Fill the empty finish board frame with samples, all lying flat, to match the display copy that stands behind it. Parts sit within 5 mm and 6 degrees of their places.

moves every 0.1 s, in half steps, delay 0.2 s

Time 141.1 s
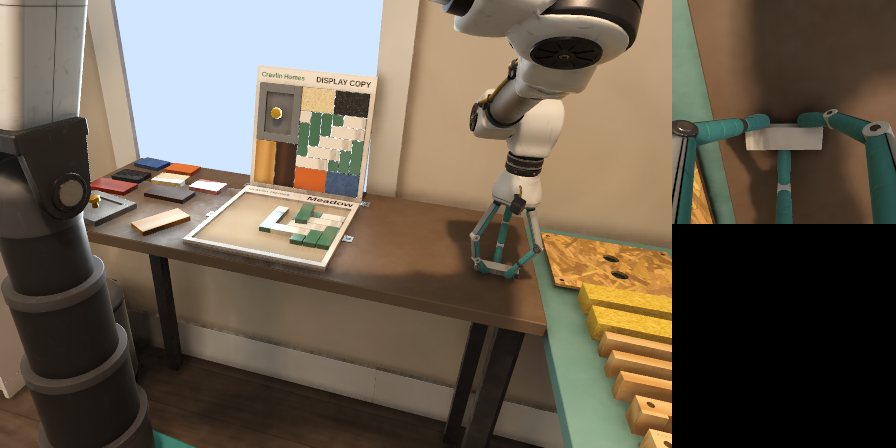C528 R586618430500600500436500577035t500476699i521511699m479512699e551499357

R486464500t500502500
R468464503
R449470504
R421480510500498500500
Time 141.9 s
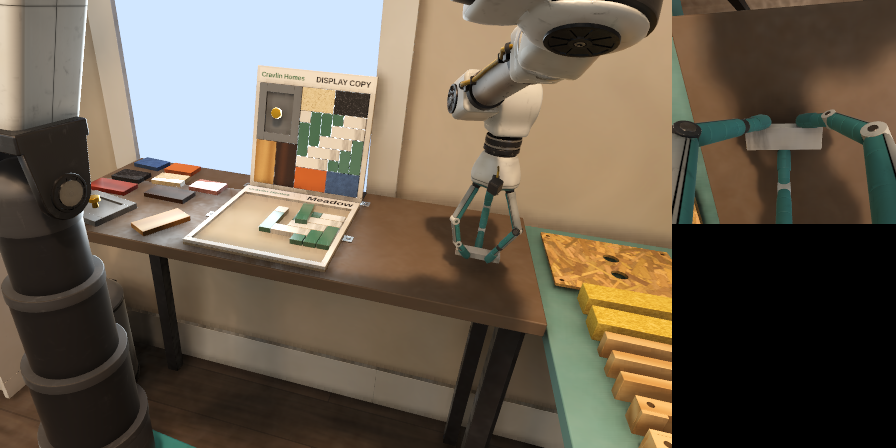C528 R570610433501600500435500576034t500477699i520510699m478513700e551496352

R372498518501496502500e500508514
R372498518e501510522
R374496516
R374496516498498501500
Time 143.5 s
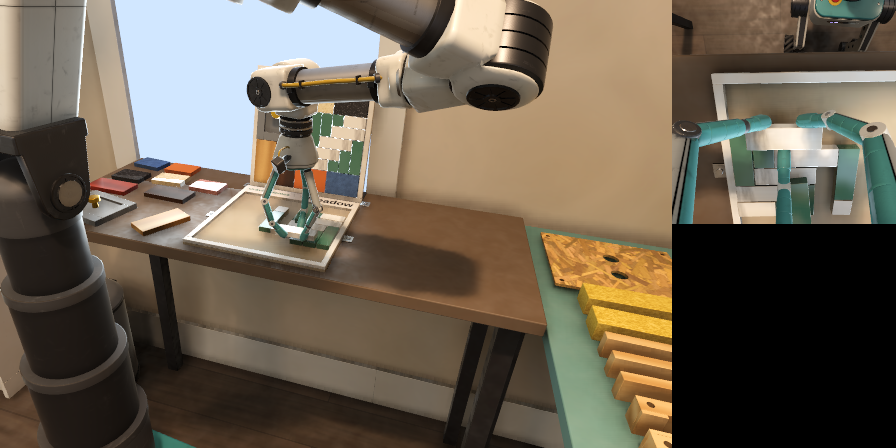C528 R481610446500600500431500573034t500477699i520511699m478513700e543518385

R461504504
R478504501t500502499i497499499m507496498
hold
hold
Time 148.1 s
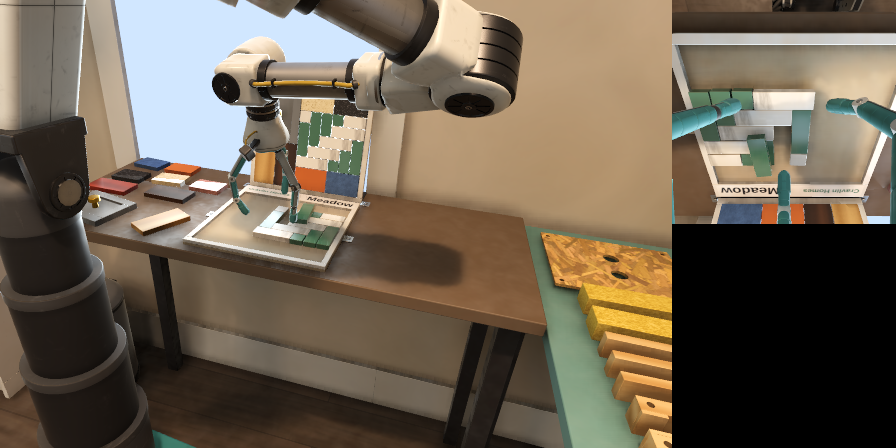C528 R474602457506598519430490571109t500439700i552530700m447530700e542519389

R503500525490500503500
R503500525492500503500
R505500524492500503500
R505500524491500501500
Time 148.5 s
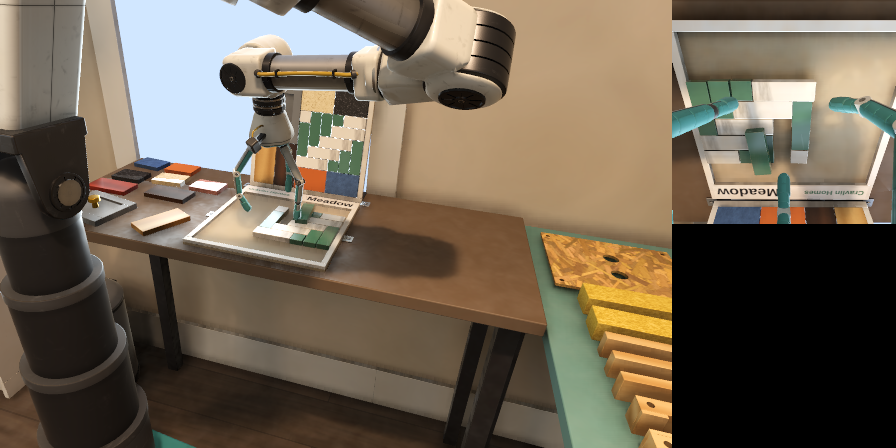C528 R475602462504599513430494571110t500438700i553531700m447531700e541518394

R505500524490500503500
R505500524490500503500
R504500522492500503500
R501498519492500503500
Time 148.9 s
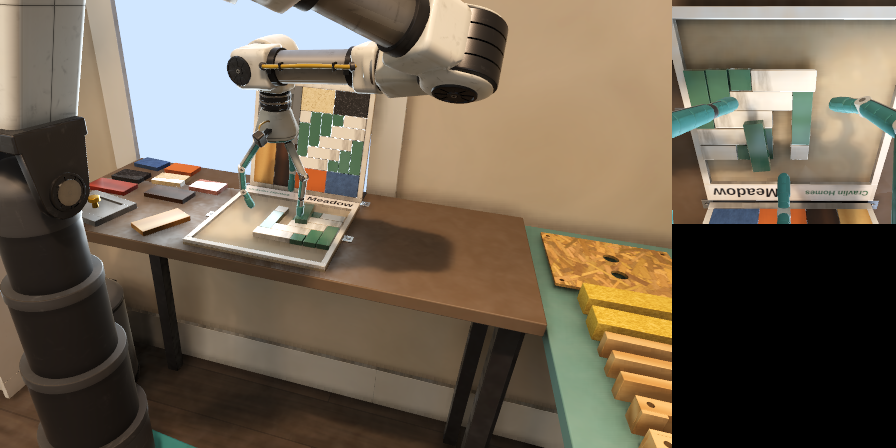C528 R477603466502600507430497572110t500438700i553531700m447531700e539517398

R500496514491500501500
R501494512491500501500
R499494508
hold
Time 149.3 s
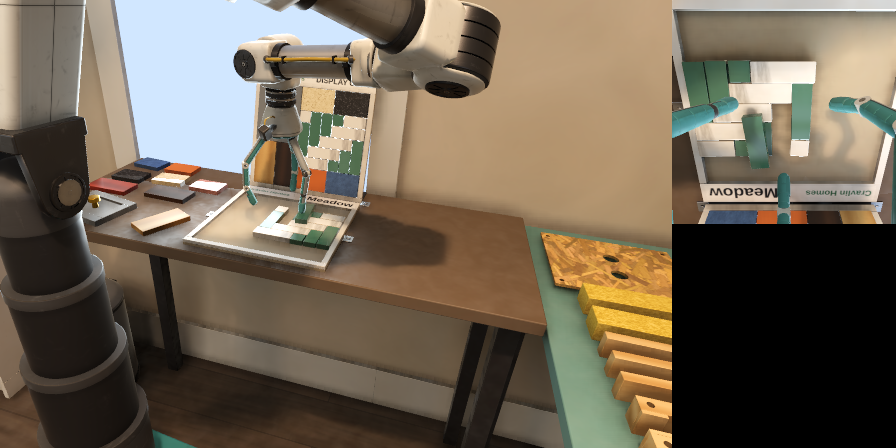C528 R477602469500600501430499572110t500438700i553531700m447531700e538516402

R497496500498500501500
hold
hold
hold
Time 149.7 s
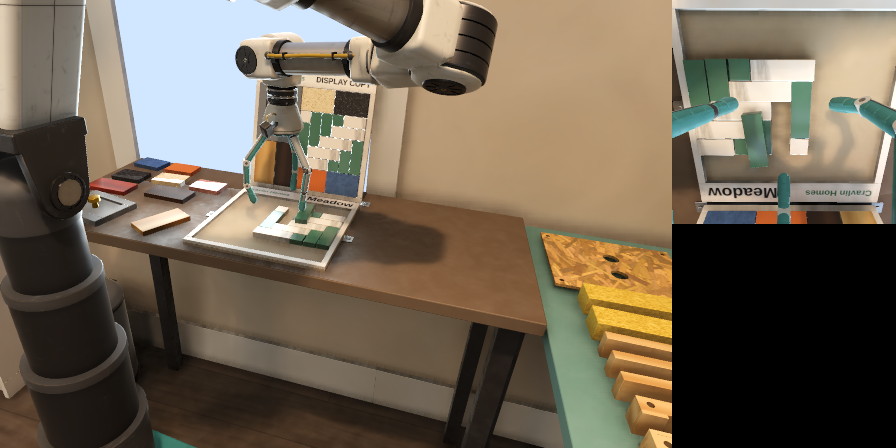C528 R477602469500600500430500572110t500438700i553531700m447531700e538516402

R499498498 B500503503
B498513512
B496526525
B494540538
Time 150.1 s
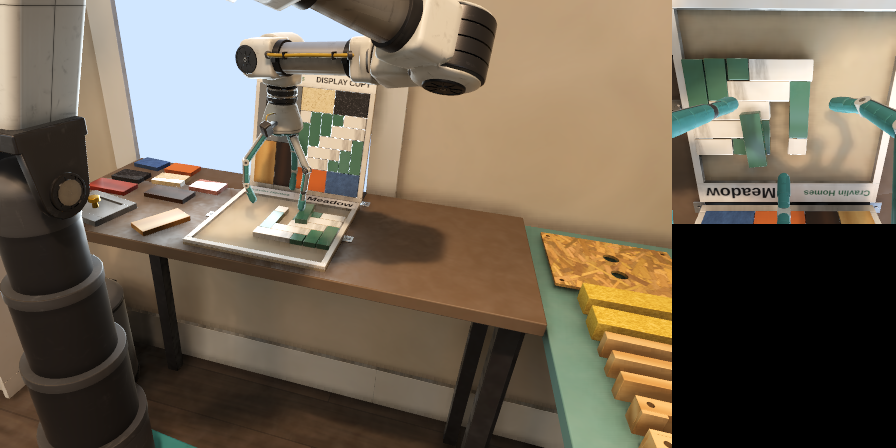C528 R475602470499600500429499571110t500438700i553531700m447531700e535516405

B492550548
B490557555
B490560558
B490559558
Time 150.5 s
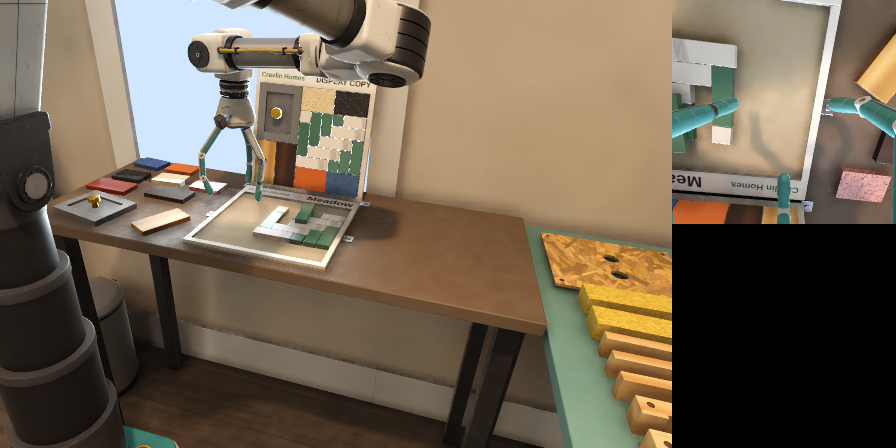C528 R439602482500600500420500560110t500438700i553531700m447530700e508516427

B490554555
B491547548
B493538538
B496526526
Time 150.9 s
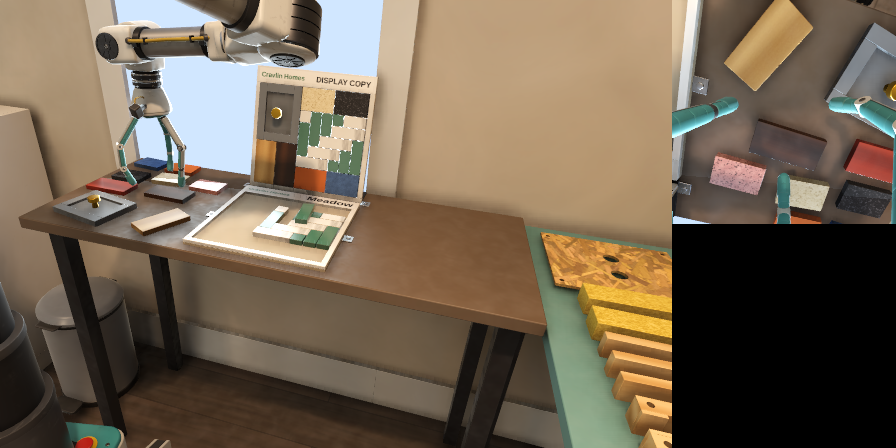C528 R396602490500600500411501546110t500438700i553531700m447530700e475516445

B498513513
hold
hold
hold
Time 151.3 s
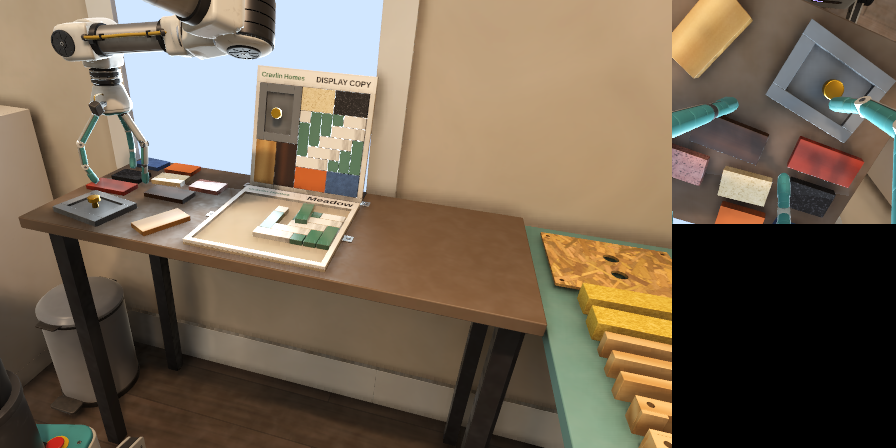C528 R384602491500600500409501542110t500438700i553531700m447530700e466516449

hold
hold
hold
hold
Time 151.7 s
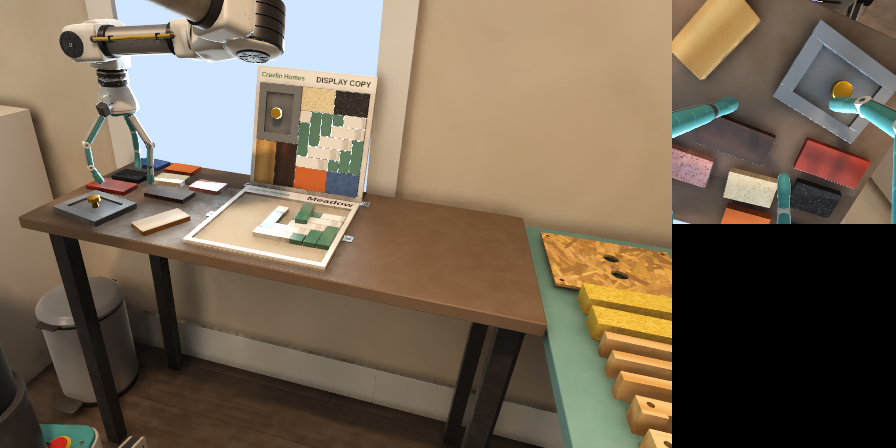C528 R385602491499600500409500542110t500438700i553531700m447530700e466516449

hold
hold
R495500514501510502500t500501500i499499500
R490502534501520504500t500506500i495497500m505497500
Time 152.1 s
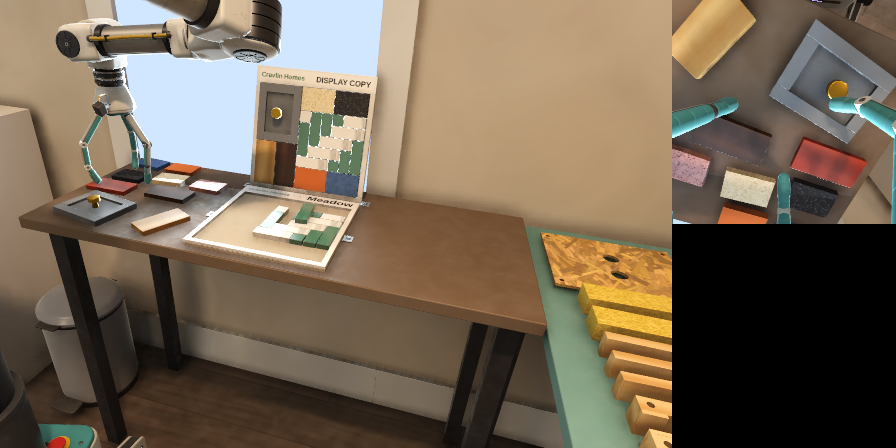C528 R384602491500600500409500542110t500438700i553531700m447530700e465516450

R485504562502532508500t500512500i490494500m510495500
R480506584503538510500t500512500i490494500m510495500
R479508601503542510500t500510500i491495500m509495500
R474510608503542510500t500504499i494497499m506497499
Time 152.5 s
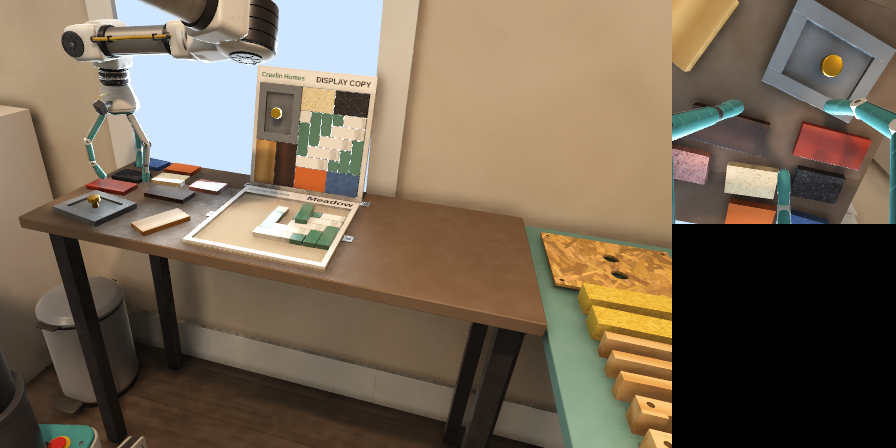C528 R382603501496600501418496557090t500449700i544525700m455526700e462517452

R474512614503544510500t500501500i499499500m501499500
R474512614503544512500t500502500i498499500m502499500e445510533
R474508614501542512500t500501500i500500501m500499500e441506534
R476500614501542512500t500501500m501499500e435502537
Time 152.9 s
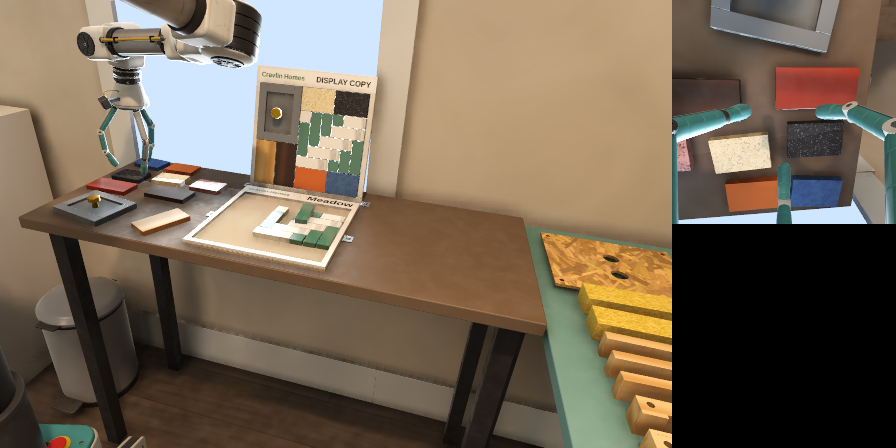C528 R378606521490599503437492577080t500453699i540523699m459524700e452520458

R475500610501542512500i501500500
R477500603501542512500
R481510587499542511500
R485518570499542511500
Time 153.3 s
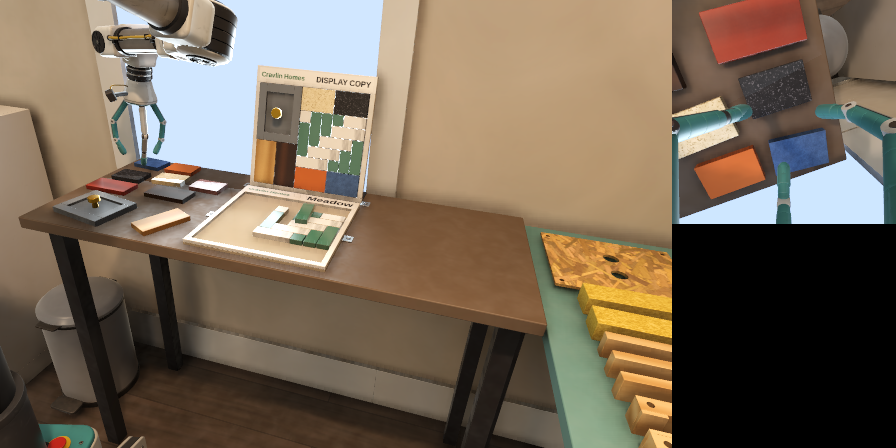C528 R373607542483598505460488591078t500454699i540523700m460523700e439521465

R488520549499538511500
R492514531500530508500
R496506516500518506500
hold
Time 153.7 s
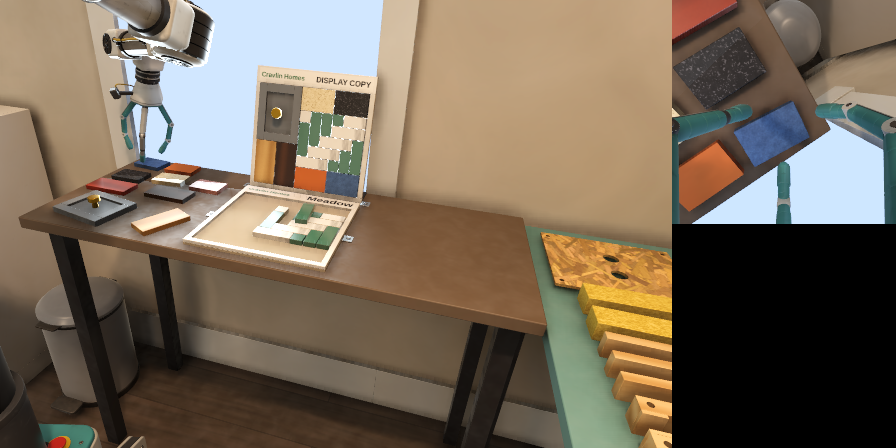C528 R371610553478597508483488598079t500454699i540523700m460523700e430523468

hold
R499496498502500499500
hold
hold
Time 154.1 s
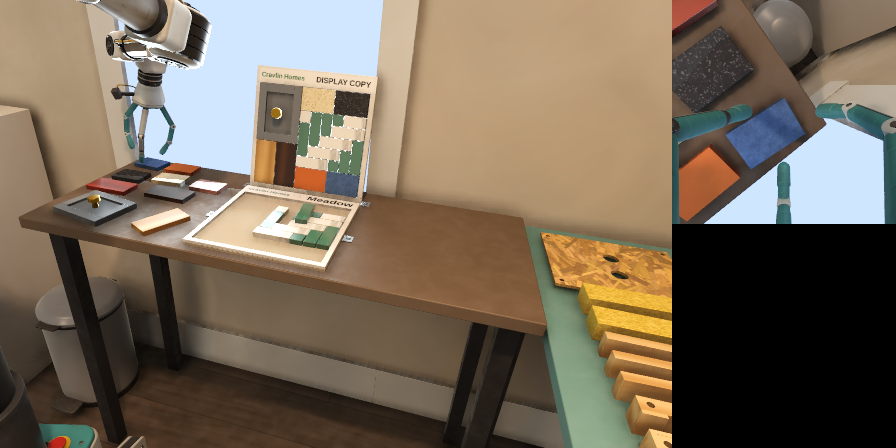C528 R370610554477597509487488598079t500454699i540523700m460523700e429523468

R498510499
R498522499
R497528497
R499524496
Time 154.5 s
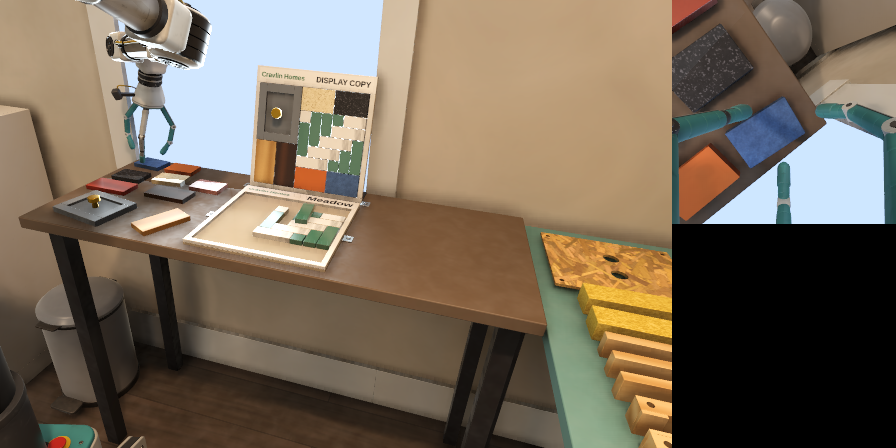C528 R370612554477597509487488598079t500454699i540523700m460523700e428524467

R499518498
R498510499
R498504499
hold
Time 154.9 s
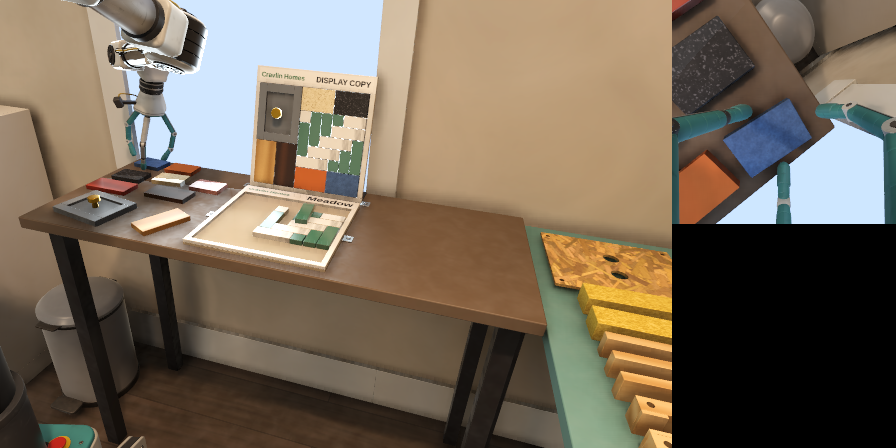C528 R370616554477597509487488598079t500454699i540523700m460523700e427525467

hold
Rt500506500i495498500m505497500
Rt500511500i490495500m510495500
Rt500512500i489494500m510494500
Rt500503499i496497499m504498499
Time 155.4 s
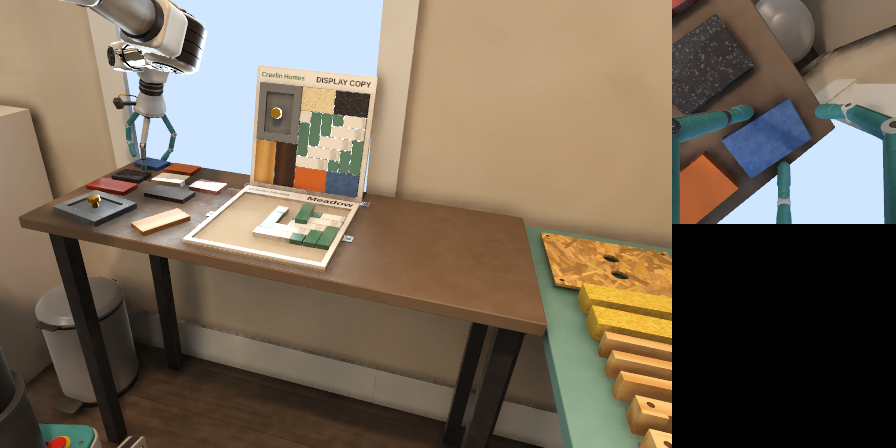C528 R371617554478597509487488598068t500460699i535521700m465521699e427526467

Rt500504498i494497498m507495498
Rt500504499
R497492497t500508499i494496499m509493498
R497484497m508493499
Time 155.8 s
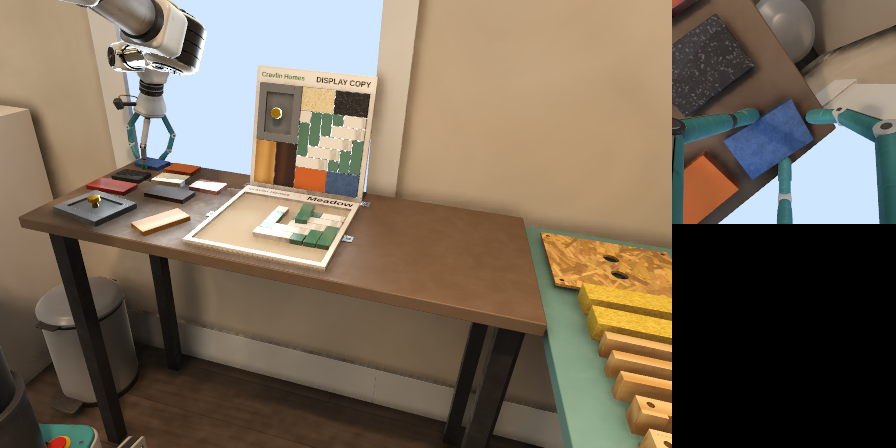C528 R371617554478597509487488598057t500463698i527516698m469520699e427526467

R501474496i497498500m507492499
R505464495m507491499e517482504
R515462486
R532466473
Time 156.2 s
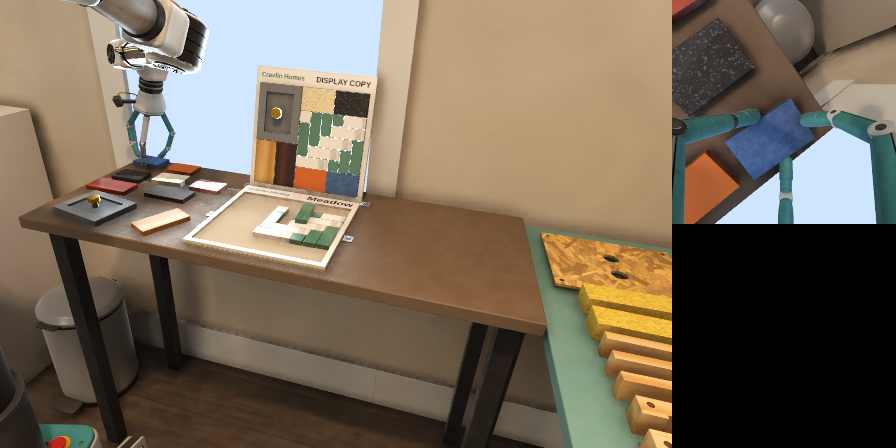C528 R371614554477597509487488598053t500464699i523513698m470520699e429524467

R552478455
R574486442500498500500
R587494430m506490498
R596496423
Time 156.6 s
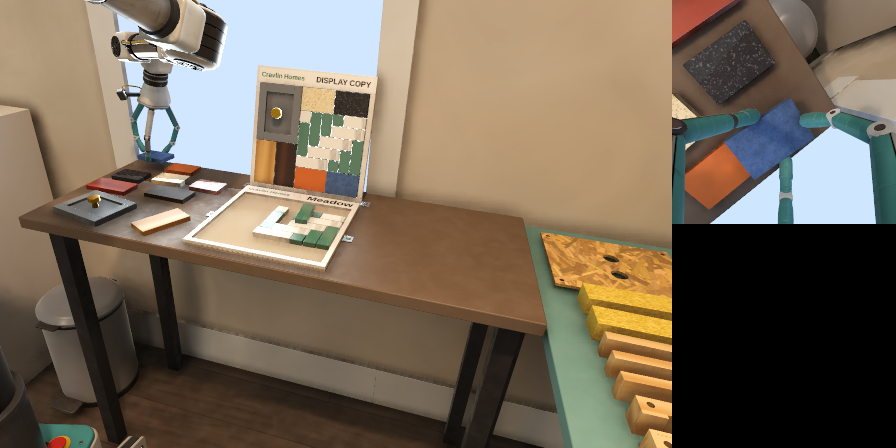C528 R379609548478597509486488598053t500464699i523513698m470520699e442523462

R601496420498498501500e603488434
R601496420498496499500e598480431
R601496418e593478428
R601498418e588478424
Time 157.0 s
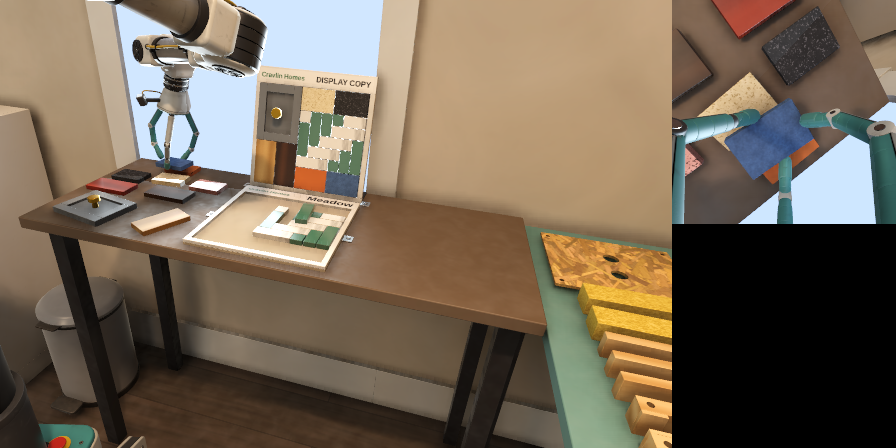C528 R398609534478597509485487598053t500464699i523513698m469520699e462522450

R603498418498498501500e584474418
R603496419e576470418
R601496418e571464415
R601496420500498500500e565460417
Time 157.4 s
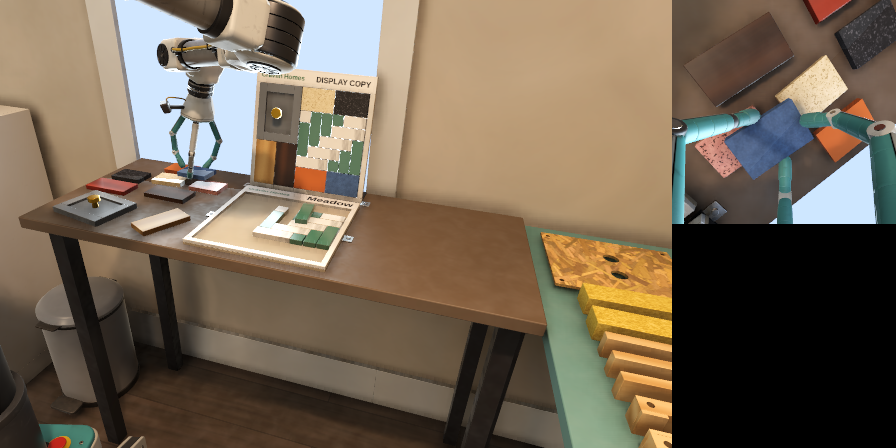C528 R417609519478597508484488598053t500464699i523513698m469520699e477517435

R601496418e559456416
R601496420500498500500e553452418
R601496418
R603498418498496501500
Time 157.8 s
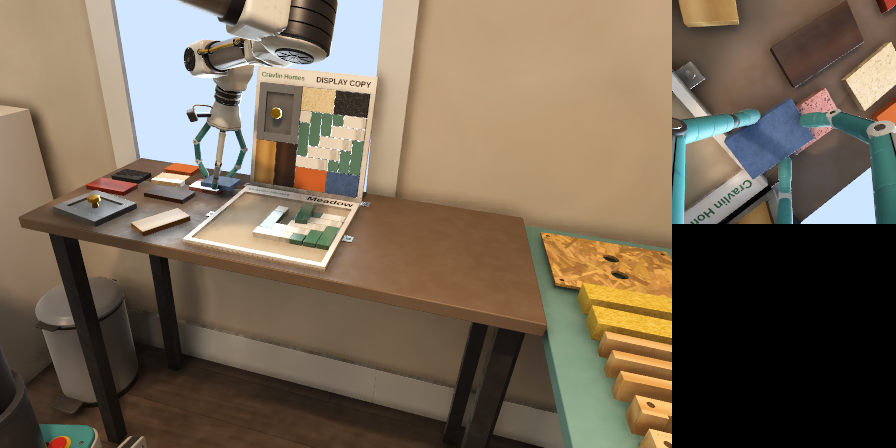C528 R436609505477597509483487598053t500464699i523513698m469519699e489509419

R603498418
R601496420
R601496420499498498500
R601496420
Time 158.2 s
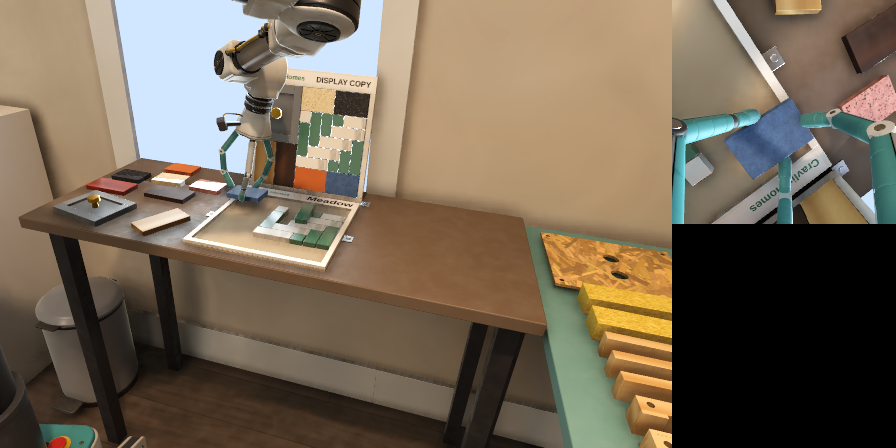C528 R455609490477597508481488597053t500464699i523513698m469519699e496499405

R601496420
R603496418498498501500
R603496419
R603496418
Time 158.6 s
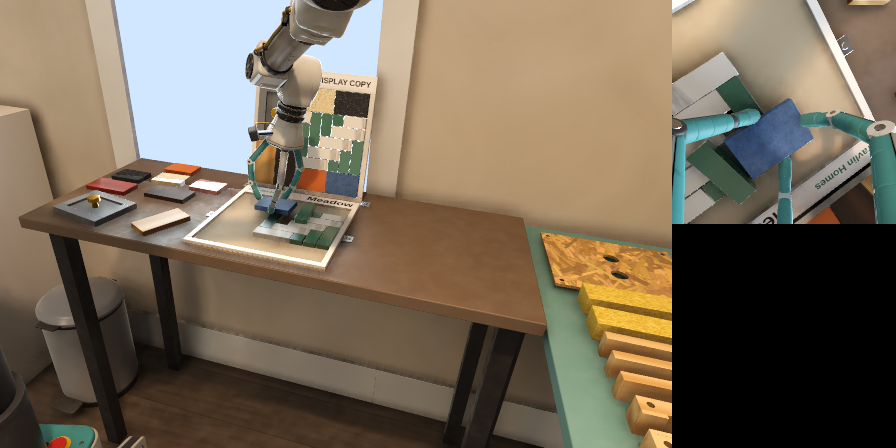C528 R474609476477597507480488597053t500464699i523513698m469519699e499489393

R601496418499498498500
R603498418m505489498
R601498418500498500500
R601498420500498500500
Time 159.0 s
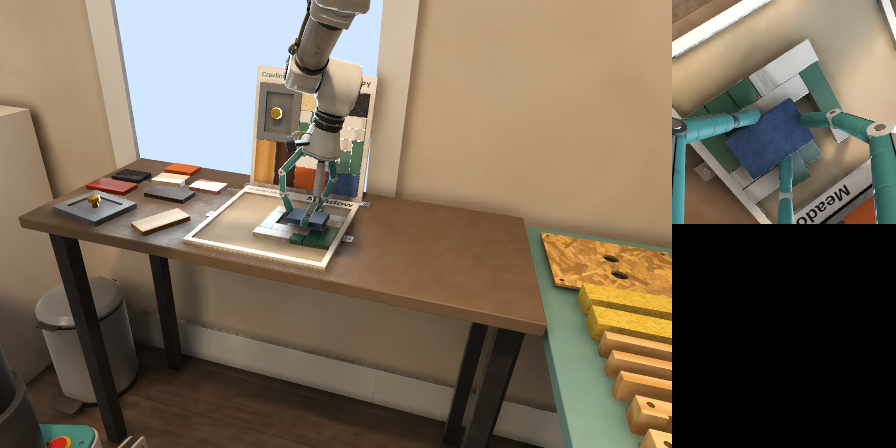C528 R493609461477597507479488597053t500464699i523513698m469520699e499480384

R599496420
R596494423499498498500e499494482
R583498431m508491498
R570504443499498498500
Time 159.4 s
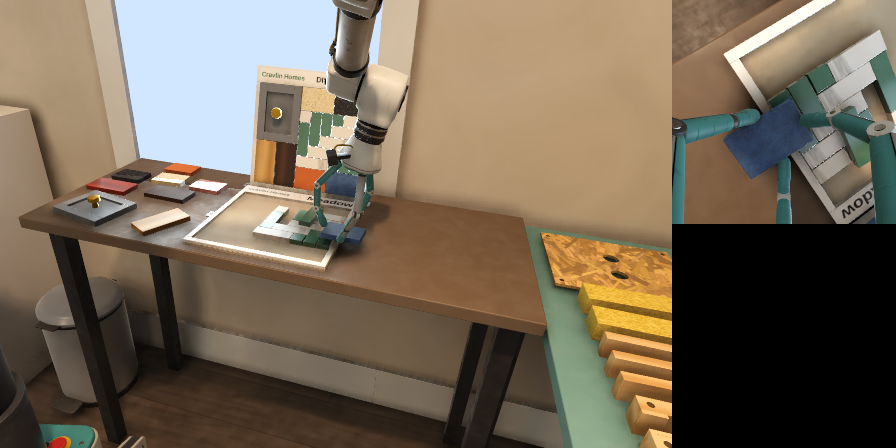C528 R511609447477597507478488597054t500464699i523513698m468519699e499475379

R553508457
R536510470
R520506482500498500500
hold
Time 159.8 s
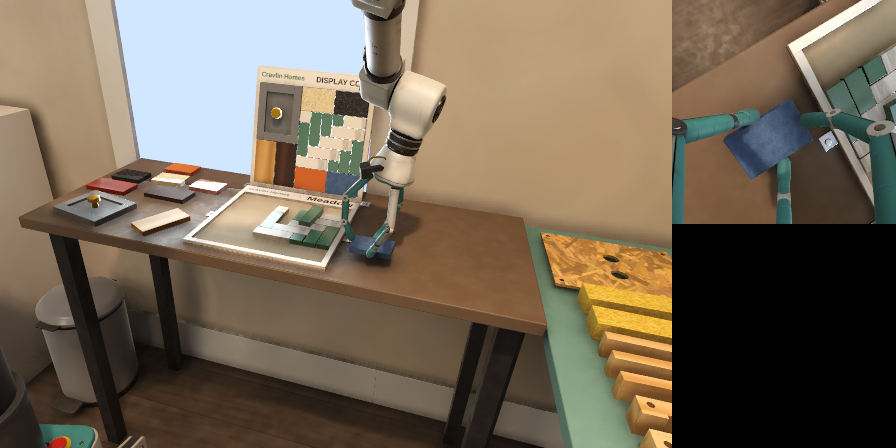C528 R523611438477597507477488597054t500464699i523513698m468519699e499476378

hold
hold
hold
hold
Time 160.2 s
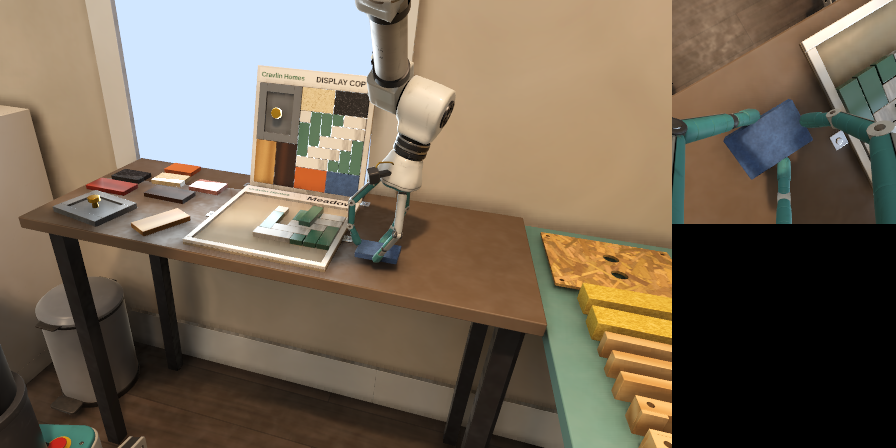C528 R524612437477597507477488596054t500464699i523513698m468519699e499476379

hold
R495496497
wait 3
R498500499500498500500t500506500m509492498
R498506499500496500500
R498514499
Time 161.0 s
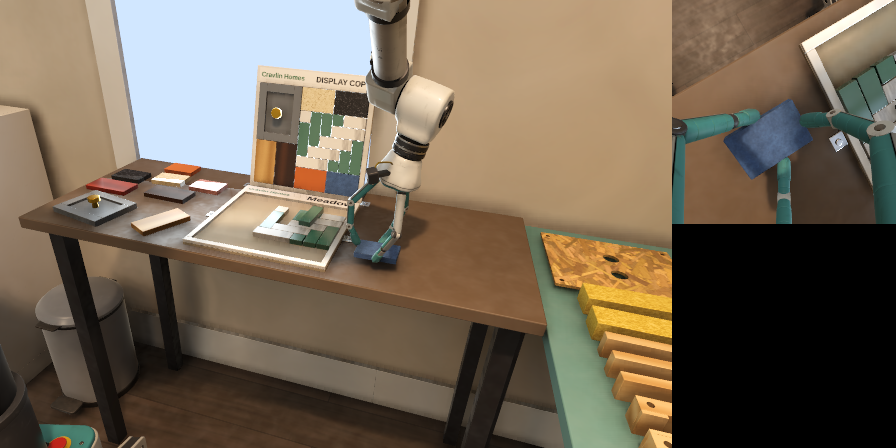C528 R524612437477597507477488596054t500464699i523513698m468519699e499476379

R498518499
R498516499
R498512499t500506499m506493499
R498506499t500502500m502498500
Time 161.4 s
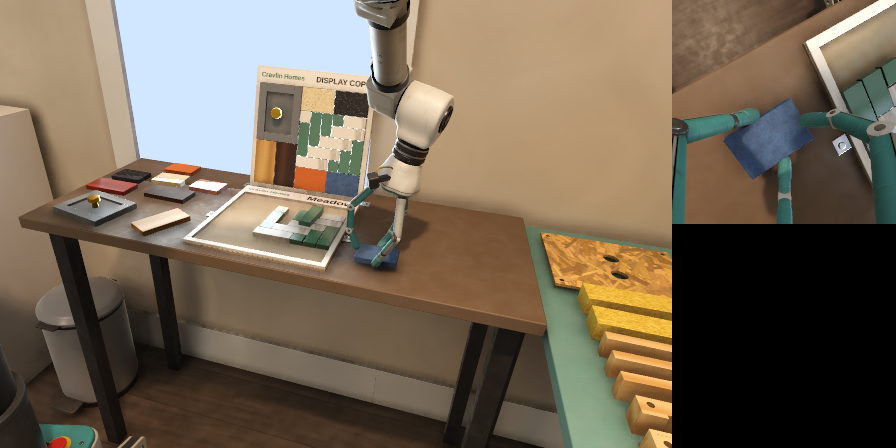C528 R524615437477597506475488596053t500463700i523513698m469519699e499479381

Rt500499500m499500500
Rt500498500i501501500m499500500
Rt500497500i502501500m498500500
Rt500497500i503502500m498501500
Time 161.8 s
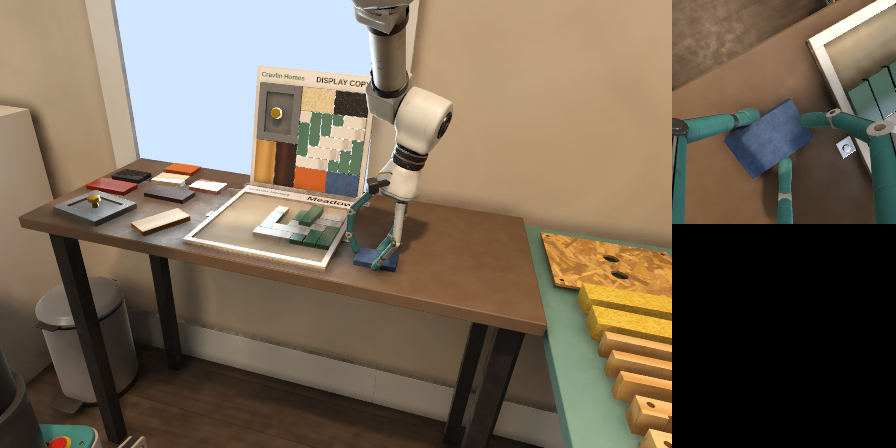C528 R524616437477597506475488596056t500462700i523513698m468520699e499479381

Rt500494500i507504500m495502500
Rt500494500i510506501m494502500
Rt500494500i509505501m494502500
Ri506503501m495501500
hold
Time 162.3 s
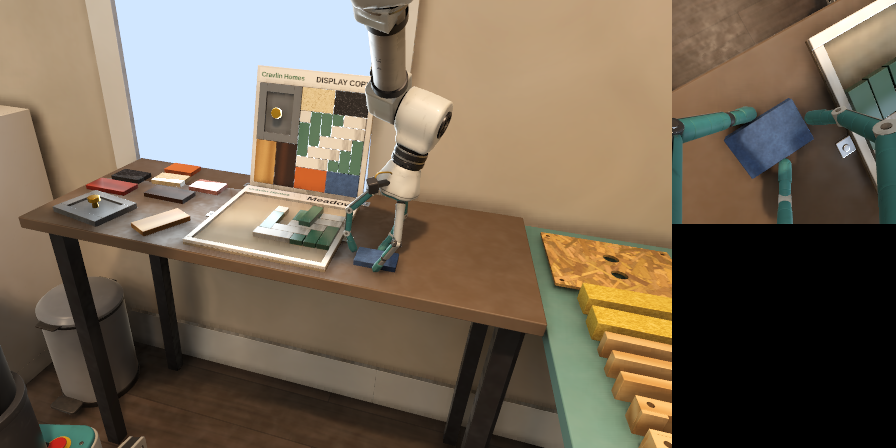C528 R524616437477597506475488596068t500458699i532518698m464522699e499479381

Rt500500501i501501501m499499501
Rt500503500i496498500m504497500
Rt500508499i491495499m509494499
Rm510494499
Rt500507499i493496499m507495499
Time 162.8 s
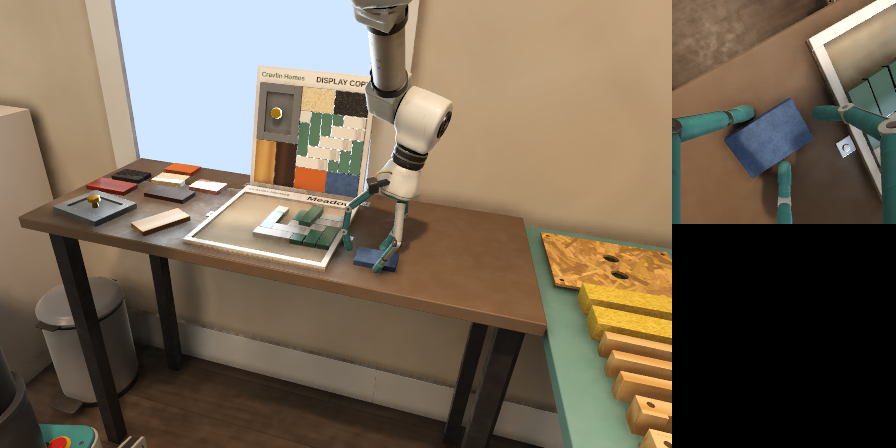C528 R524616437477597506475488596069t500458699i533519699m464521699e499479381

R496496499t500500501i501501501m500499501
R496490499i503502501m498499501
R496480499
R498470499501498498500m500499500
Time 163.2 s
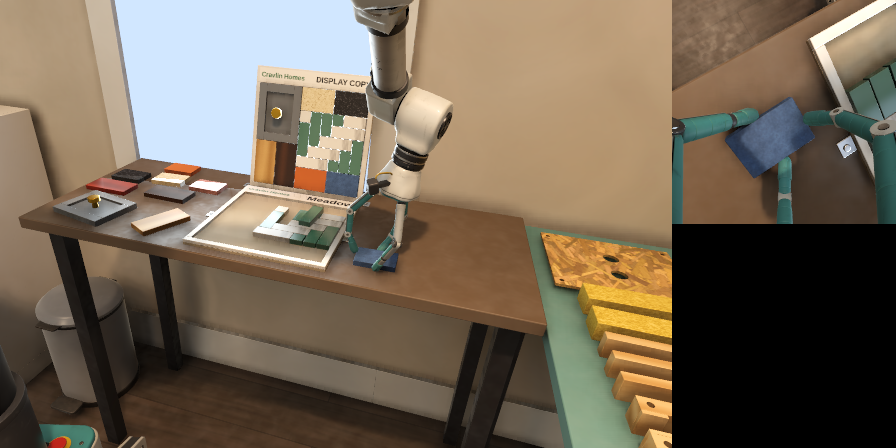C528 R524616437477597506475488596059t500462699i527516699m468519699e499479381

R498460499503494495500
R499454502506486490500i502501500
R501456504509478485500t500497500i505503500m498502500
R504472509511470480500t500491500i510505500m493505500
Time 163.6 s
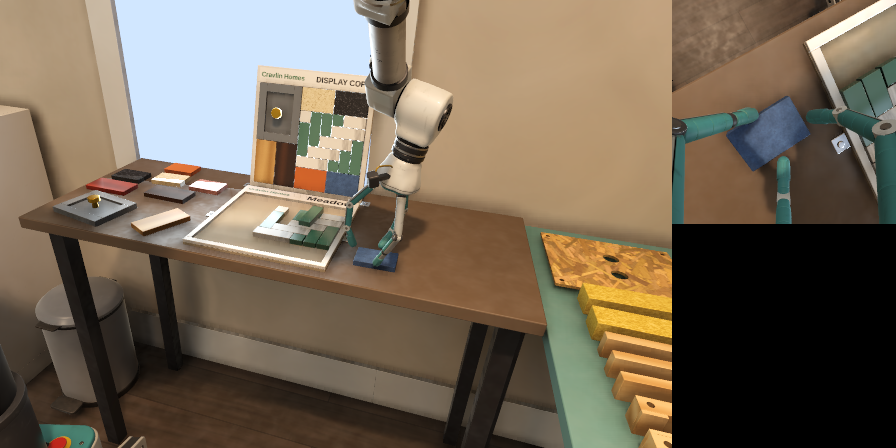C528 R524611437479597507472487595061t500462700i529517699m467518700e499475378

R507490513511468479500t500486500i513507500m488507500
R510504514511468479500t500484500i515509500m485508500
R510508514509468479500t500484500i515509500m486508500
R507510511509468479500t500491500
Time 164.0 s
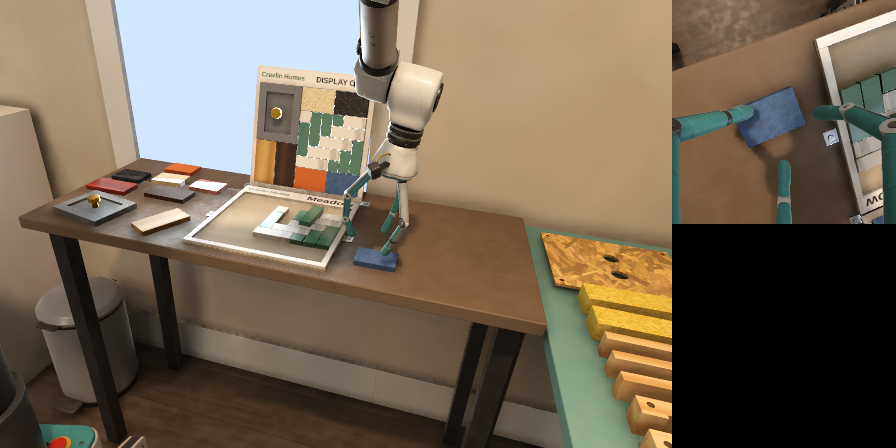C528 R526608439489599510454486588084t500450700i541524699m458524700e498471375

R504508509509468477500
R500506506507472480500
R497504505506478484500
R497502503503486489500
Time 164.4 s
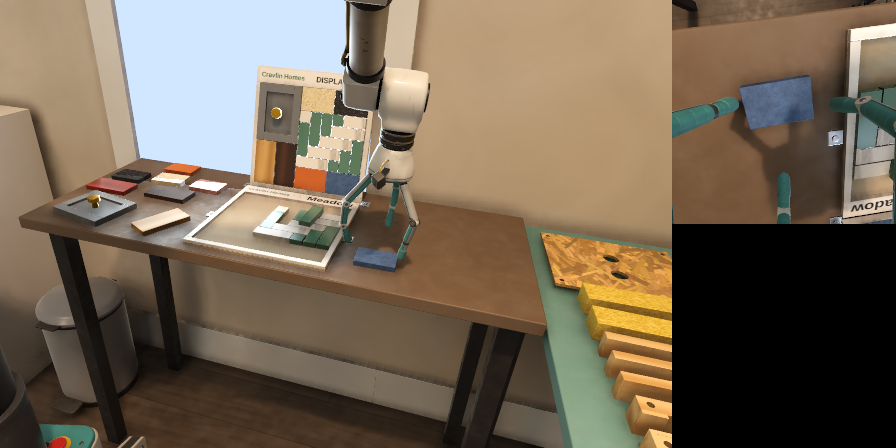C528 R529610442500599514436489576110t500438700i553531699m447531700e498470375

hold
R497498497
hold
hold
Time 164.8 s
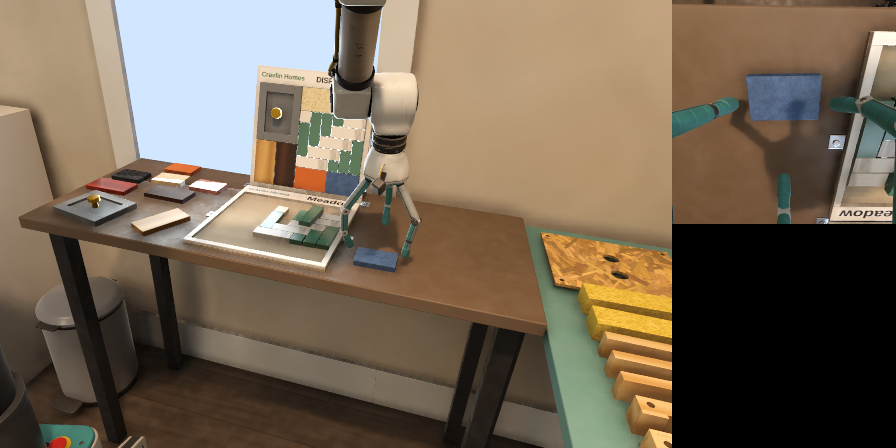C528 R529610443504599515429492570110t500438700i553531699m447531700e498469375

R496508499
R495520497500498500500
R495526497
R496524499
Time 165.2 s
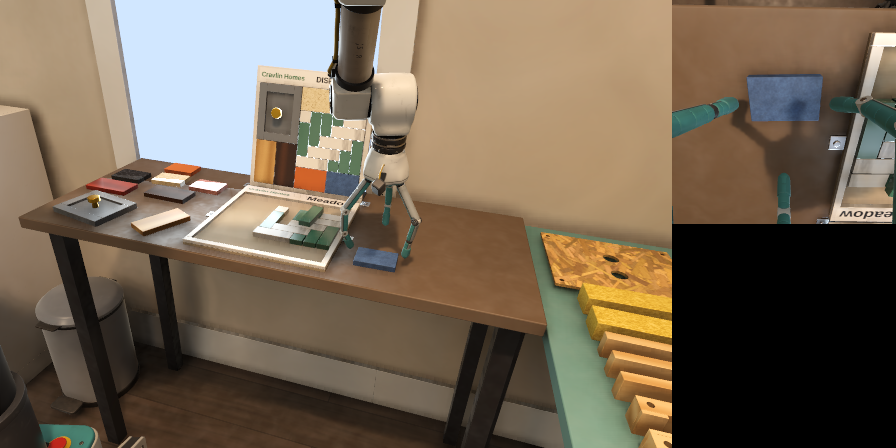C528 R529611442504599516429492570110t500438700i553531699m447531700e498470376

R496518499
R496512499
hold
hold
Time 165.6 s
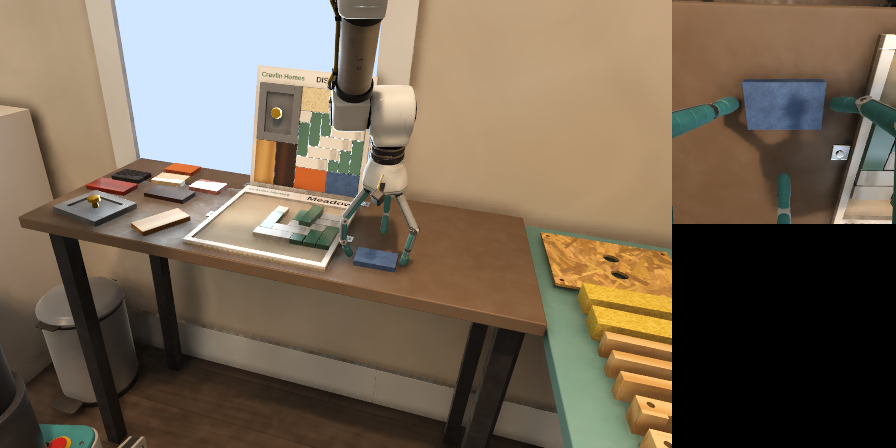C528 R529616442504599515429492570110t500438700i553531699m447531700e499473378

hold
Rt500502500i497498501m502499500
Rt500508500i492495501m507496500
Rt500511500i489493500m510494500
Rt500501500i499499500m501500500
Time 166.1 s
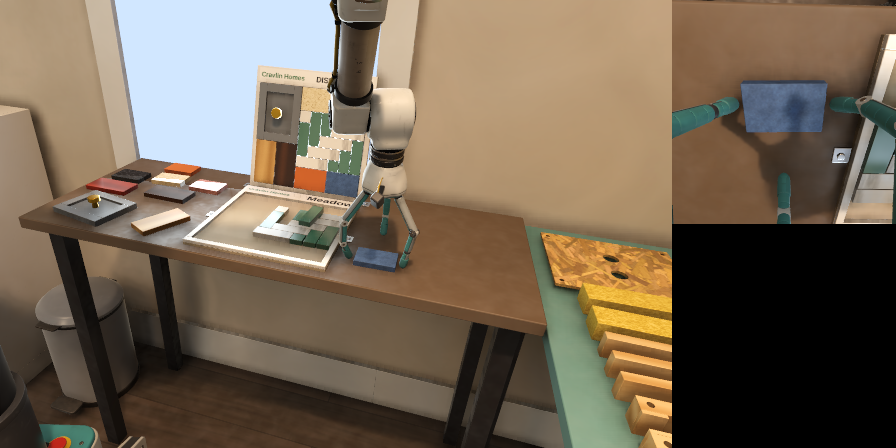C528 R529616442504599515429492569106t500441700i552530700m449529700e499473378

Rt500504500i495497500m505497500
Rt500506499i493495499m507496499
R498496499t500508499i491494499m509495499
R498490499t500509499i490493499m508496499
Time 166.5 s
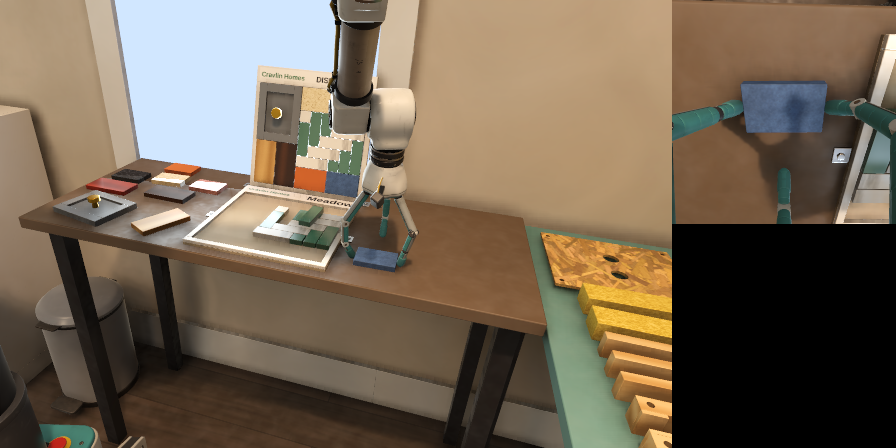C528 R529616442504599515429492570092t500446700i546527700m457525700e499473378

R495480497t500510500i491491500m505497500
R491470498t500509500
R487464499
R471464501
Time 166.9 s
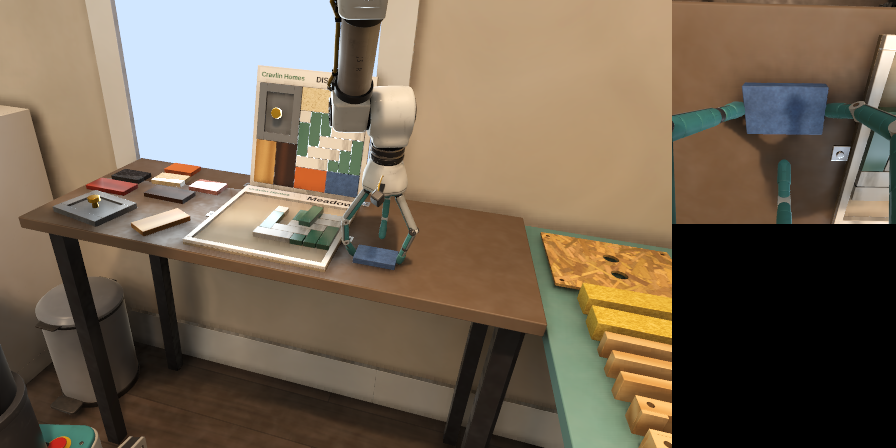C528 R528614442504599516429492569084t500449699i545529700m465520699e498471377

R455470501t500506500i493491499m498501500
R430480502i495491499e497490488
R414490502501502502500t500505499m497502500e498498486
R398496504t500507499i493490499m501500500
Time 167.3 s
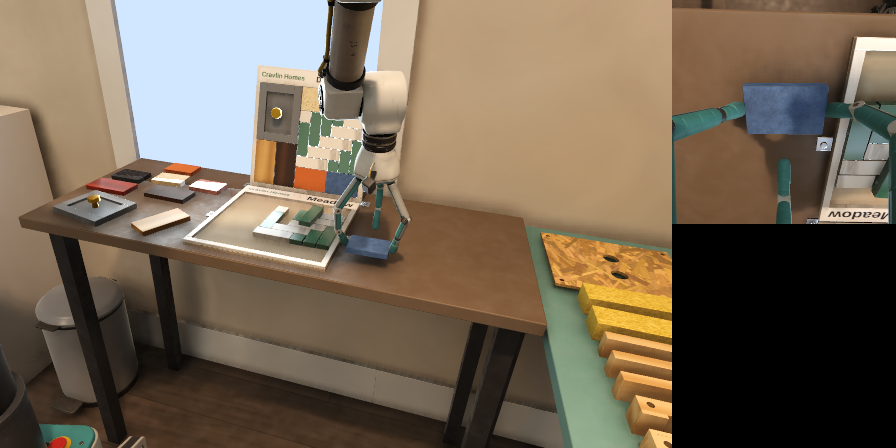C528 R522609443505599515429492570085t500448700i545529700m464521699e498467374

R394496505t500508499i490490499m502499500
R394496505500502500500t500508500i491490499
R400496505
R412498504
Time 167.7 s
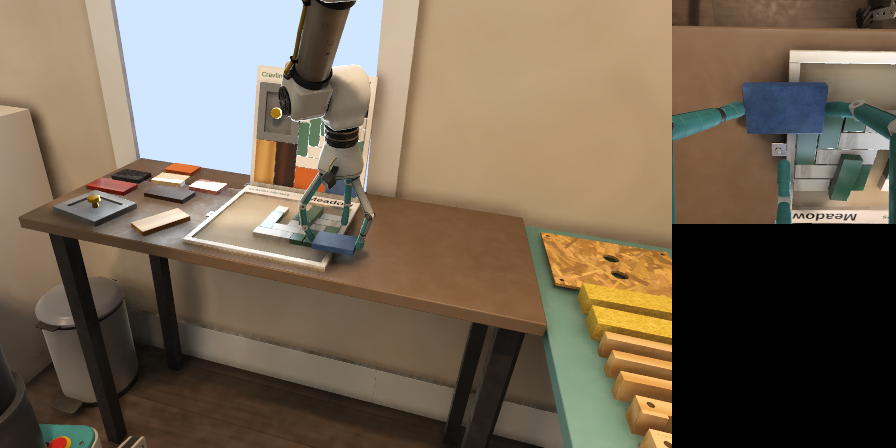C528 R504609444504599515429492570084t500448699i545528699m465521699e497467372

R428500502
R449502501t500507500i492491499m499500500
R465504501i493491499
hold
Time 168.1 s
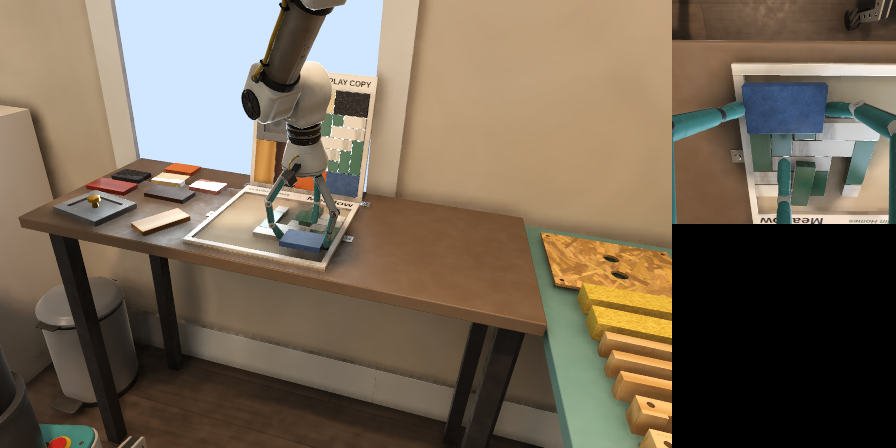C528 R490609445504599516430492571084t500448699i545528699m465520699e498469373

R491500498500502500500t500508499i492490499
Ri491490499m501500500
hold
Rt500508500
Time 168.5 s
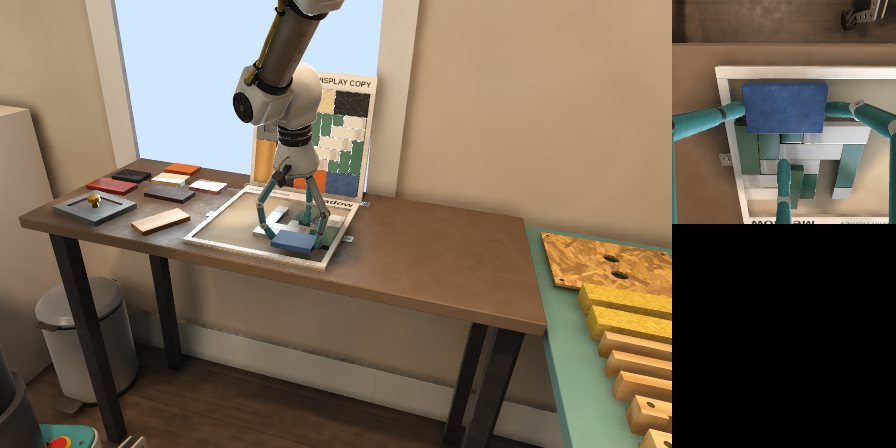C528 R488610445504599516430492571084t500448699i545528699m464520699e498470373

Rt500507500i492490499m499500500
Ri493491499
Rt500506500m498501500
R499498498t500507500m500501500
Rt500508500i491490499m501500500
Rm502499500
Rt500509499i491489499
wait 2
